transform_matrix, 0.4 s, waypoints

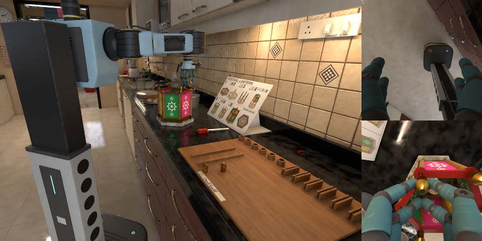R 554 -314 244, 0 -1 -100, -94 34 -1, 13, tips 19 -13 131, 19 16 131, -19 6 130, -19 -5 130. L 378 250 359, 0 0 -100, 0 -100 0, 112, tips 19 66 131, 19 -66 131, -19 -66 131, -19 66 131. Base. Camera -600 -662 415, 90 30 -32, 32 -95 1
right matrix: -0.341 -0.940 0.001 0.554 -0.940 0.341 -0.011 -0.314 0.010 -0.005 -1.000 0.244; gripper: 0.013; thumb: 0.019 -0.013 0.131; index: 0.019 0.016 0.131; middle: -0.019 0.006 0.130; ring: -0.019 -0.005 0.130
left matrix: 1.000 0.001 -0.001 0.378 0.001 -1.000 -0.002 0.250 -0.001 0.002 -1.000 0.359; gripper: 0.112; thumb: 0.019 0.066 0.131; index: 0.019 -0.066 0.131; middle: -0.019 -0.066 0.131; ring: -0.019 0.066 0.131
base: 0.000 0.000 0.000

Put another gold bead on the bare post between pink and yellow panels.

right matrix: -0.349 -0.937 0.004 0.557 -0.937 0.349 -0.004 -0.319 0.002 -0.005 -1.000 0.225; gripper: 0.001; thumb: 0.019 -0.003 0.127; index: 0.019 -0.002 0.124; middle: -0.019 -0.007 0.123; ring: -0.019 0.008 0.123
left matrix: 1.000 0.001 -0.003 0.378 0.001 -1.000 -0.002 0.250 -0.003 0.002 -1.000 0.359
